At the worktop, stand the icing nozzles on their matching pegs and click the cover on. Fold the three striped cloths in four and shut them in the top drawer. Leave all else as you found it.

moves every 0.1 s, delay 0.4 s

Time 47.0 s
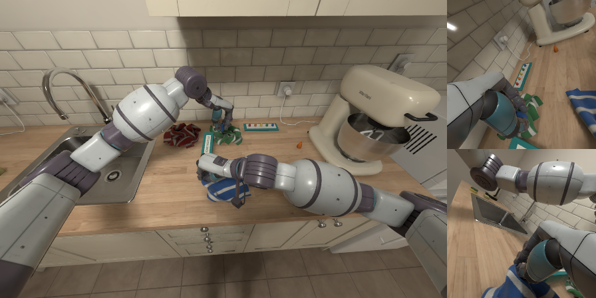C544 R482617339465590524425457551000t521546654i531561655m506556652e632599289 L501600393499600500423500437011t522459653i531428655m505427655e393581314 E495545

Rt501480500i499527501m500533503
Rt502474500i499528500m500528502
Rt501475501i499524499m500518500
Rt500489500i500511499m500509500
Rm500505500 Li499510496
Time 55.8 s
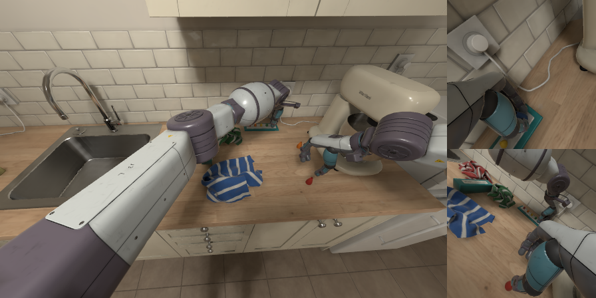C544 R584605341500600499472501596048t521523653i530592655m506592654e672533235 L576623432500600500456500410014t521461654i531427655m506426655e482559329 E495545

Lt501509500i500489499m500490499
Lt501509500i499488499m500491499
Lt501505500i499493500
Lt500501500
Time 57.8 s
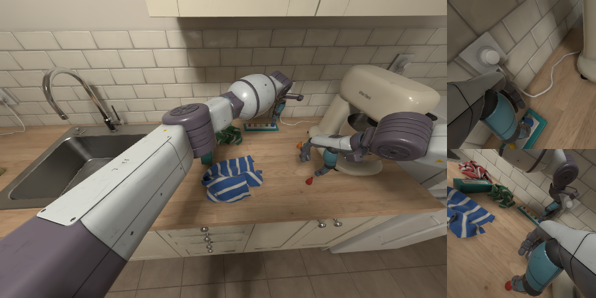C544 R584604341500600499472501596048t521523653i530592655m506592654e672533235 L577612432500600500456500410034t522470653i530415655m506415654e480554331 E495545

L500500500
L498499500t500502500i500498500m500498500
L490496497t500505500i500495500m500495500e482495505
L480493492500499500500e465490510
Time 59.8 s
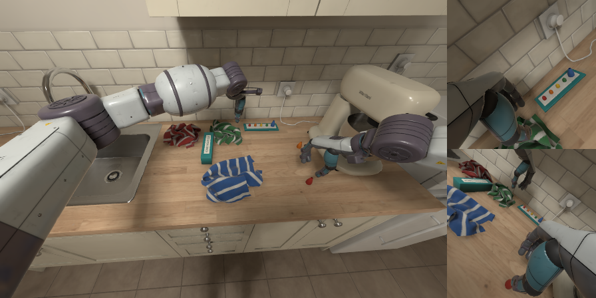C544 R586606341500600500473500596048t521523653i530592655m506592654e672531234 L517601417500600501482501402044t521475653i530410655m506410654e412549331 E495545

R505507498 L457499495499491501500e472499487
R505506498 L462499496499492500500e476499488
R505505498 L470499497499494500500e481498490
R504505498 L479501497499496501500e487499493
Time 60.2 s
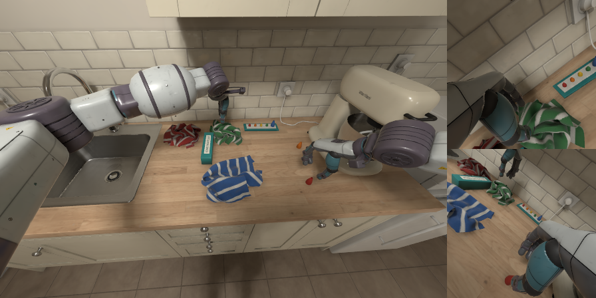C544 R588609340500600500473500596048t521523653i530592655m506592654e672530232 L497600415500600501496501400044t521475653i530410655m506410654e398548326 E495545

L489500499500497501500
hold
L500501500
hold
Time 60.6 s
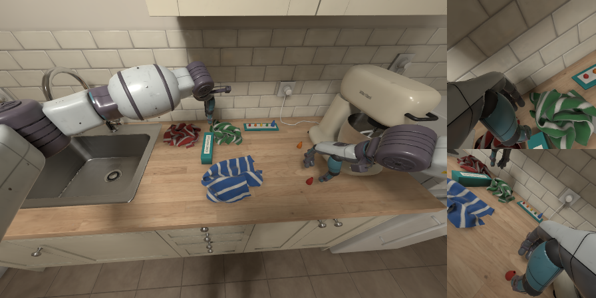C544 R590611339500600500473500596048t521523653i530592655m506592654e672528230 L484599413500600500506500400044t521475653i530410655m506410654e389548321 E495545

L500500501500501500500t500497500i500502500m500501500
R499502500 L500503506500502500500t500495500i500505500m500504500
R500504499 L501507512500504500500i500502500m500501500
R500509499 L502512518500506500500t500499500i500501500
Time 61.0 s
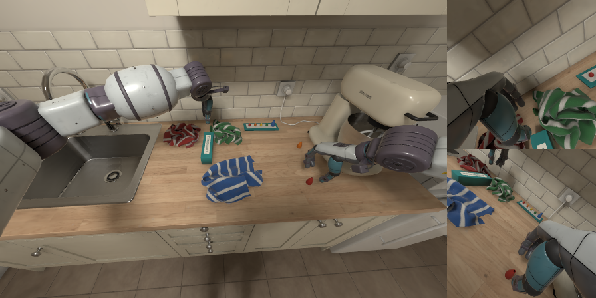C544 R590611339500600500473500596048t521523653i530592655m506592654e672528230 L483599413500600500507500400044t521475653i530410655m506410654e388548321 E495545

R500512499 L503515521500508500500t500499500i500502500m500502500
R500515499 L503517519500509500500t500497499i500504499m500502500
R501517499500499500500 L503518515500509500500t500499500i500501500m500501500
R500518499 L503517510501506499500i500501500e505506501
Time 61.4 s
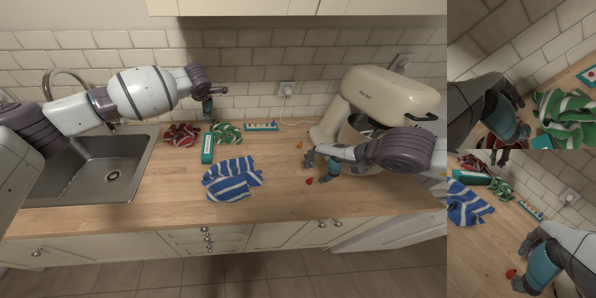C544 R590612338500600500473500596048t521523653i530592655m506592654e672528231 L483602418500600500501500400038t521470653i530413655m506412654e391549322 E495545

R500517499 L503516507501503499500t500496500i500502500m500501500
R500515500 L502512504t500500501i500500501m500501500
R500514499 L501512501t500501500i500499500
R500507500 Lt500502500
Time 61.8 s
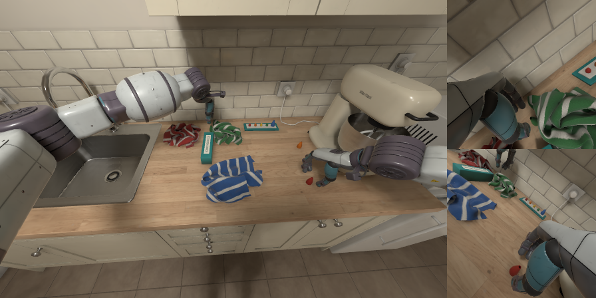C544 R590620338500600500472500596048t521523653i530592655m506592654e672530232 L485610424500600499490499401035t522469653i530415654m506413654e394553323 E495545

hold
hold
L500500500
Rt500501500i500498500m500498500
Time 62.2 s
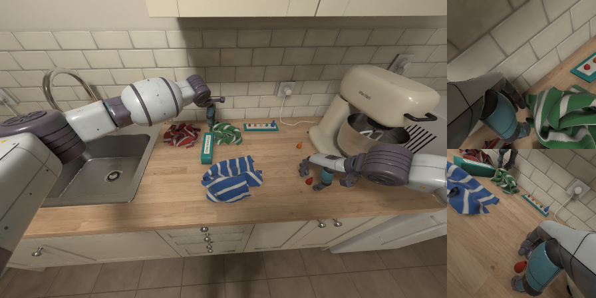C544 R590625338500600500472500596048t521523653i530592655m506592654e672532234 L485614426500600500489500401034t521469653i530415655m506414654e395555323 E495545

Rt500505500i500495500m500495500
hold
Ri500495500m500495500
Rt500503500i500495500m500495500
Rt500503500i500495500m500495500
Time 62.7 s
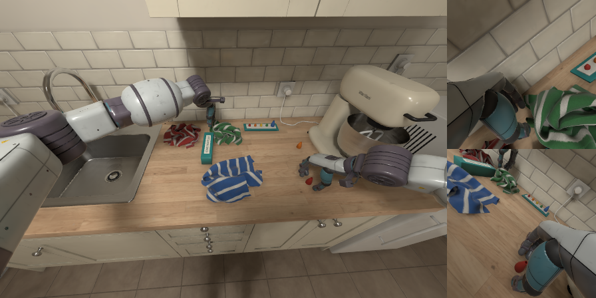C544 R590625338500600500472500596047t521524653i530591655m506591654e672533234 L485614426500600500489500401034t521469653i530415654m506414654e395555323 E495545

Rt500503500i500495500m500495500
Rt500503500i500495500m500495500
Rt500503500i500495500m500495500
Rt500504500i500495500m500495500
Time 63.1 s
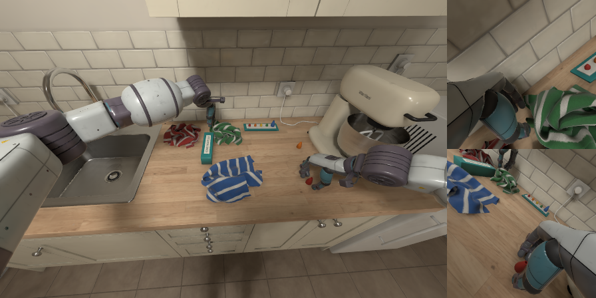C544 R590625338500600500472500596035t522529653i530584655m506585654e672532234 L485614426500600500489500401034t521469653i530415654m506414654e395555323 E495545

Rt500504500i500495500m500495500
Rt499504500i500495500m500495500
Rt499504500i500495500m500495500
Rt500504500i500494500m500495500
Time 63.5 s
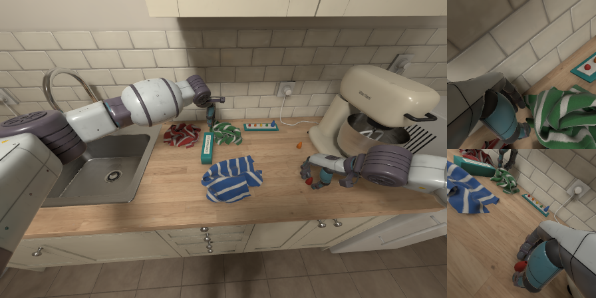C544 R590625338500600500472500596026t522532653i530578655m506579654e672532234 L485614426500600500489500401034t521469653i530415654m506414654e395555323 E495545

Rt500504500i500494500m500495500
Rt500501500i500499500m500499500
Rt500505499i500498499m500499499
Rt501510497i500496497m500498498
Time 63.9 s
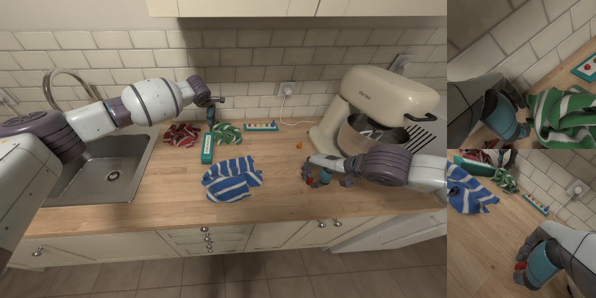C544 R590625338500600500472500596016t521536653i530573655m506573655e672532234 L485614426500600500489500401034t521469653i530415654m506414654e395555323 E495545

Rt501511497i500494497
hold
Rt500510497i499493498m501495498
hold
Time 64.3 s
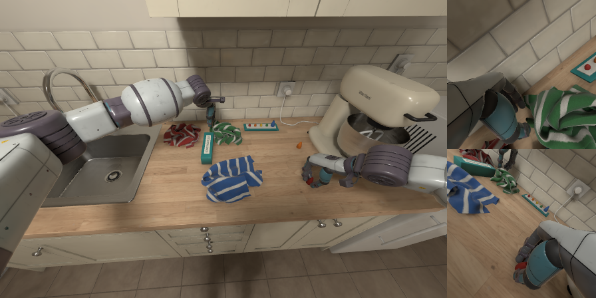C544 R590625338500600500472500596014t521537653i530571655m506572655e672532234 L485614426500600500489500401034t521469653i530415654m506414654e395555323 E495545

Rt500510498
R500499500
R500496500 L500504500
R500492501 L501508500
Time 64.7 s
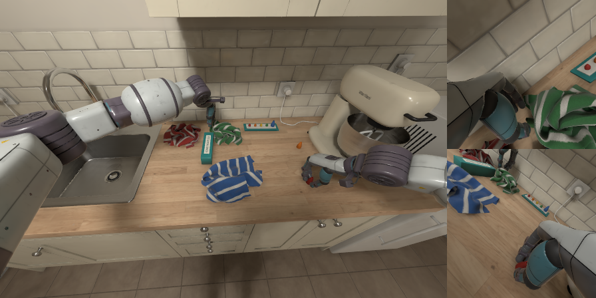C544 R590625338500600500472500596012t522539653i530571654m506572654e672532234 L485614426500600500489500401034t521469653i530415654m506414654e395555323 E495545

R499488501 L501513500
R499485501 L501514501
R498484502 L500514501
R497485502499501500500 L501512500
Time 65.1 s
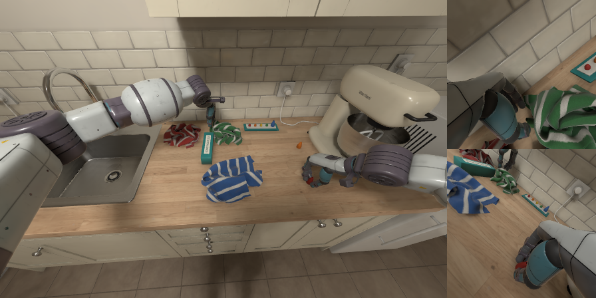C544 R590624338500600500472500596012t521538653i529570654m506572654e672532234 L485615426500600500489500401034t521469653i530415654m506414654e395556323 E495545

R497486503 L501510500
R496486504 L501508500
R494486506 L501507500e501500501
R493487507 L501507500
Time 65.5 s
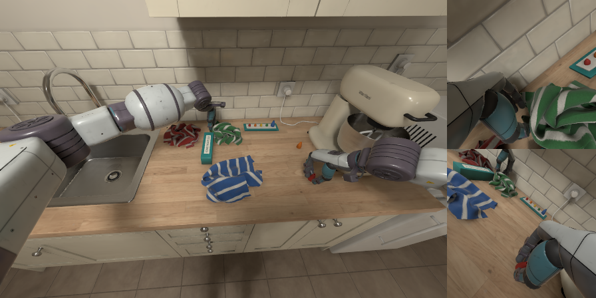C544 R589618339500600500472500596012t521538653i529570654m506572654e672531233 L486621426500600500489500401034t521469653i530415654m506414654e396559323 E495545

R493488508 L500506500
R493489508 L500504500
R494493506 L500503500
R496495505
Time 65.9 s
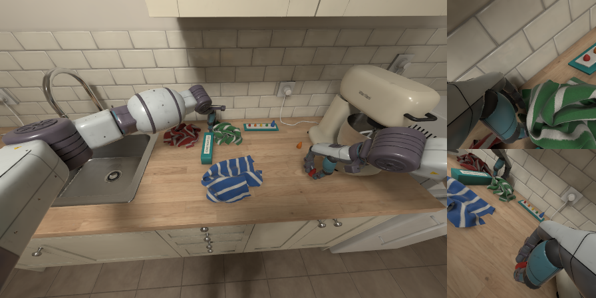C544 R587612341500600500473500596012t521538653i529570654m506572654e672532235 L486624426500600500489500401034t521469653i530415654m506414654e396560323 E495545

R498497503
hold
hold
Lt500498500i500501500m500501500
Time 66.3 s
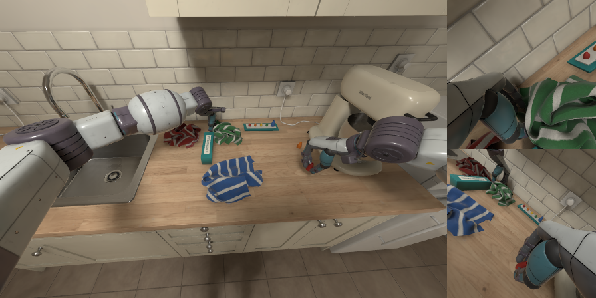C544 R585608343500600499473501596012t521538653i529570654m506572654e672534237 L486626426500600500489500401034t521469653i530415654m506414654e396560323 E495545

Lt500495500i500504500m500504500
hold
Lt500496500i500504500m500504500
Lt500496500i500505500m500504500
Lm500504500
Lt500496500i500505500m500504500
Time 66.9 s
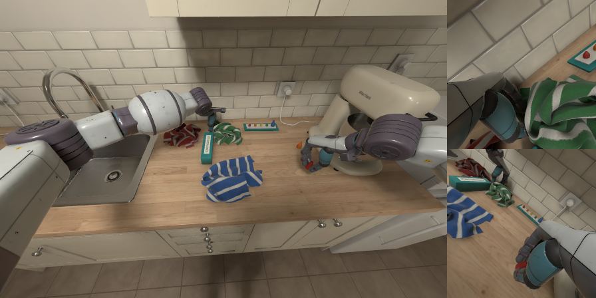C544 R584607344500600500473500596012t521538653i529570654m506572654e672535238 L486626426500600500489500401029t522466653i530417654m506416654e396560323 E495545

Lt500496500i500505500m500504500
Lt500496500i500505500m500504500
Lt500501500i500499500m500505500
Lt500498499i500502499m500501500
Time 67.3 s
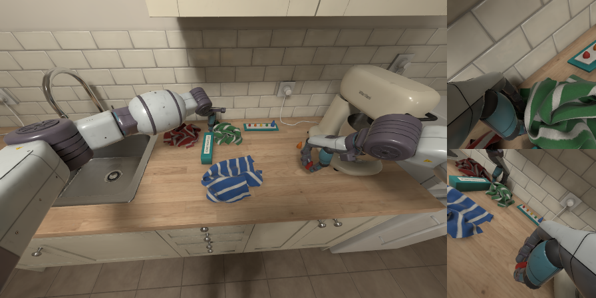C544 R584607344500600500473500596012t521538653i529570654m506572654e672535238 L486626426500600500489500401020t522462653i530422655m506421654e396560323 E495545

Lt500493498i500505498m500502499
Lt500490498i500507499
Lt500492498i500505499
Lt500492498i500505499
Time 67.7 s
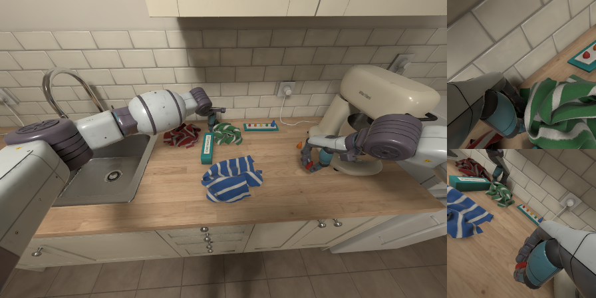C544 R584607344500600500473500596012t521538653i529570654m506572654e672535238 L486626426500600500489500401016t522461654i530424655m506425655e396560323 E495545

hold
hold
L500495500
L499490500
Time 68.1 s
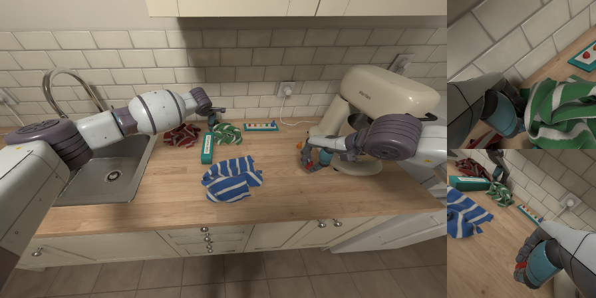C544 R584607344500600500473500596012t521538653i529570654m506572654e672535238 L486626426500600500489500401013t522459653i530427655m506424654e396560323 E495545

L499483500t501492498i499505498m500503499
L499480499
L498477500500499501500
L498478500t501491498e498486502
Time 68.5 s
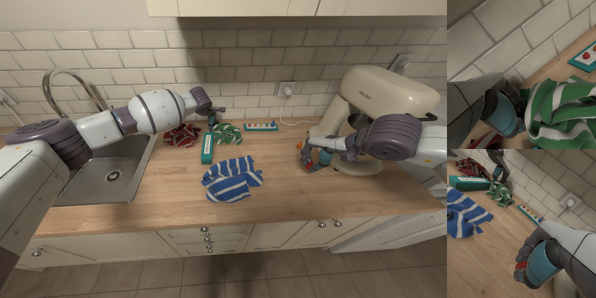C544 R584607344500600500473500596012t521538653i529570654m506572654e672535238 L486624426500600500489500401013t522459653i530427655m505424655e396560323 E495545

L498480500
L498482500i500506499m501503499
L499486499i500506498
L499490499
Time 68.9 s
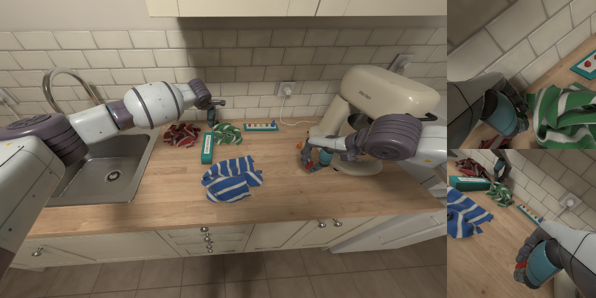C544 R584607344500600500473500596012t521538653i529570654m506572654e672535238 L485615426499600500490500401013t522458653i530427654m505424654e395555323 E495545

L500495500t501490497
Lm500504498
hold
L500500500i500507498
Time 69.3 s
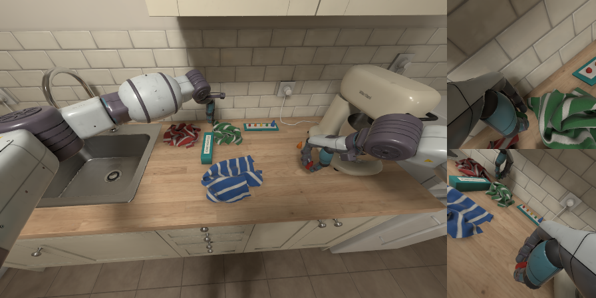C544 R584607344500600500473500596012t521538653i529570654m506572654e672535238 L485609425499600500490500401012t522458653i530427654m506424655e394552323 E495545

R499499501 L499499500
R494498509 L495498499
R488496518 L491497497
R481494529500501500500 L487496496
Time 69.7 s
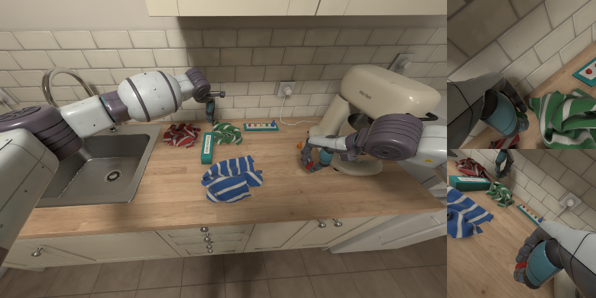C544 R584607344500600500473500596012t521538653i529570654m506572654e672535238 L485608425499600500490500401012t522458653i530427654m506424654e394552323 E495545

R476492537501502500500e488533544 L484495496
R474493541501503500500 L483494496
R475493541 L484494495499501499500e486494492
R476495540500502500500 L484494495
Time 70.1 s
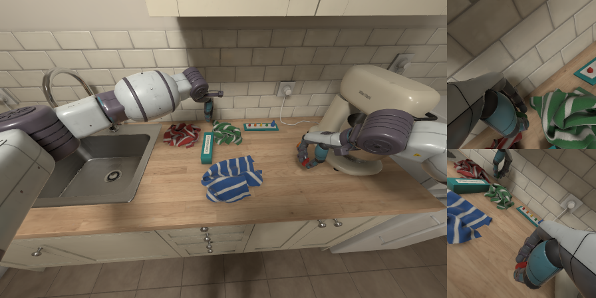C544 R580606351500600500474500596012t521538653i529570654m506572654e670543246 L482607424499600500490500401012t522458653i531427654m506424654e391551322 E495545

R477495540501502500500 L485495495
R477498541501503499500 L487498494
R478498542501503499500 L487498495
R478500542501503500500 L488498495
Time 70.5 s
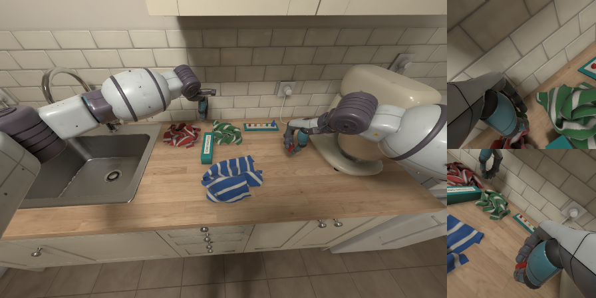C544 R570603368499600500477500597012t521538653i529570654m506572654e663556266 L475604423500600500489500401012t522458653i531427654m505424654e385550319 E495545

R479500542501504500500 L488499495
R479501542501504499500 L489498495
R480501543501504499500 L490498495
R480503543501504500500 L490499495
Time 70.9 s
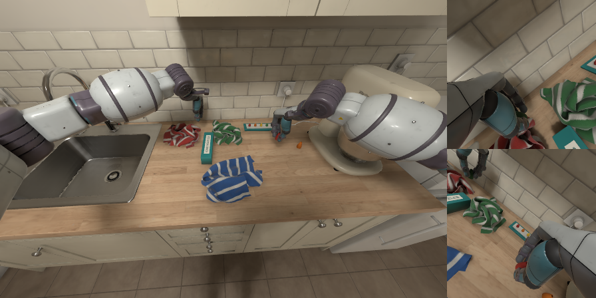C544 R561602386499600500481500598012t521538653i529570654m506572654e652565284 L469603420500600500489500401012t522458653i531427654m505424654e381550316 E495545

R481503543501505500500 L490499496
R483504540501504500500 L492499496e493497495
R486503536501504500500 L493499496e493496495
R490504528t500511497i500494499m500496499 L495499497
